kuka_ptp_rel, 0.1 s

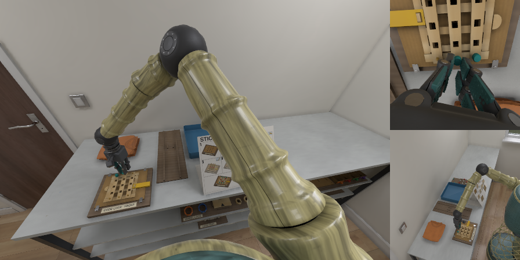R joints 126 -11 43 93 -41 -46 91, 661 228 914, 0 -1 -100, 42 91 -1, 15. Torso joints 637. Base. Camera 134 -24 1501, 77 -21 -60, -27 -96 0

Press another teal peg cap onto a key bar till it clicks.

PTP_REL {A1 -0.01, A2 0.11, A3 -0.09, A4 0.05, A5 -0.01, A6 0.05, A7 -0.12}
GRIP(0.4)
